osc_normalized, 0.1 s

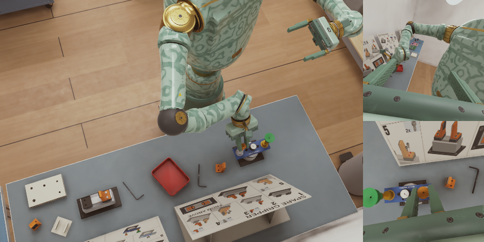R 421 -241 1022, 47 -16 -87, -32 -95 0, 21. L 326 65 1299, -37 -93 -7, -93 36 9, 110. Base. Camera 530 -770 2288, -25 31 -92, 69 72 5

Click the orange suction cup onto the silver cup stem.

[0.000, 0.000, -0.013, 0.000, 0.000, 0.000, 0.81, 0.000, 0.000, 0.000, 0.000, 0.000, 0.000, -1.00, 0.000, 0.000, 0.000]
